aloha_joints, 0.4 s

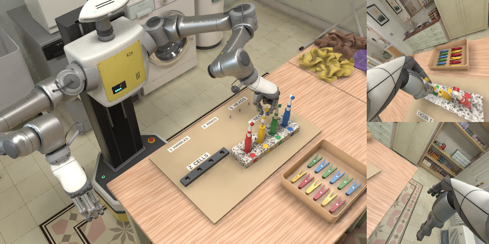R joints 47 96 -19 101 -95 82 -148, 554 -454 248, 0 0 -100, 98 -17 0, 104, tips 9 -10 133, 25 112 135, 7 113 135, -11 113 131. L joints 95 54 -75 106 66 -100 103, 707 187 215, 2 2 -100, -81 -58 -3, 0, tips 17 -41 134, 18 -62 135, 7 -49 67, -11 -47 60. Torso joints 620. Base. Camera 1128 -572 1076, -51 45 -73, 71 71 -6
[1.650, 0.950, -1.315, 1.844, 1.161, -1.742, 1.798, 0.00, 0.017, -0.041, 0.134, 0.018, -0.062, 0.135, 0.007, -0.049, 0.067, -0.011, -0.047, 0.060, 0.818, 1.668, -0.333, 1.755, -1.663, 1.426, -2.591, 1.00, 0.009, -0.010, 0.133, 0.025, 0.112, 0.135, 0.007, 0.113, 0.135, -0.011, 0.113, 0.131, 0.620, 0.000, 0.000, 0.000]

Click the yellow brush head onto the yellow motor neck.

[1.636, 0.949, -1.318, 1.852, 1.139, -1.729, 1.804, 0.00, 0.021, -0.068, 0.122, 0.022, -0.035, 0.122, 0.007, -0.049, 0.067, -0.012, -0.046, 0.060, 0.817, 1.668, -0.333, 1.754, -1.661, 1.425, -2.592, 1.00, 0.009, -0.010, 0.133, 0.025, 0.112, 0.135, 0.007, 0.113, 0.135, -0.011, 0.113, 0.131, 0.620, 0.000, 0.000, 0.000]
